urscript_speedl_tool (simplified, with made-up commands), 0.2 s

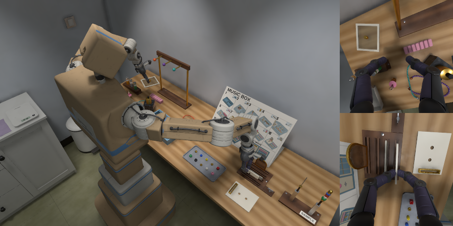R 361 999 627, 16 98 -15, -69 0 -73, 0, tips 0 -8 145, 0 7 146. L -205 917 1338, 22 95 23, 47 11 -88, 44, tips 0 30 146, 0 -30 146. Base. Camera 1069, -3 69 73, 100 4 0

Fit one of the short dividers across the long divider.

right: speedl(in_tool([-0.191, 0.033, -0.144, 0.08, -0.04, -0.46]), a=5)
right: rq_move(254)
right: set_thumb([0.000, 0.000, 0.000])
right: set_index([0.000, 0.000, 0.000])
left: speedl(in_tool([0.000, 0.000, 0.000, 0.00, 0.00, 0.00]), a=5)
left: rq_move(167)
left: set_thumb([0.000, 0.000, 0.000])
left: set_index([0.000, 0.000, 0.000])
set_base([0.000, 0.000, 0.00])
